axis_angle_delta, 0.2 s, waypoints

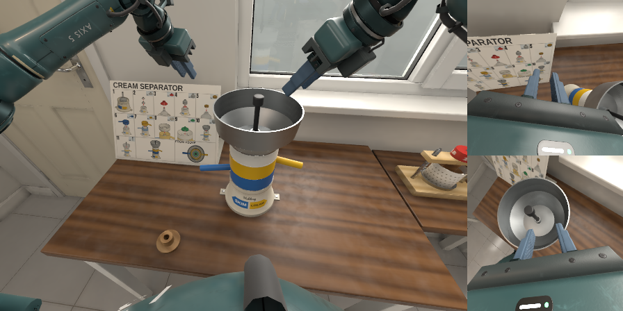R 478 -71 390, 40 43 -81, 73 -68 0, 42. L 627 197 353, 54 -17 -82, -31 -95 -1, 22. Base. Camera 112 10 531, 73 9 -67, 12 -99 0

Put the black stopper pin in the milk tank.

right position: -0.3 -3.7 0.6; rotation: -0.75 0.62 0.20 0.2
left position: 0.0 0.0 0.0
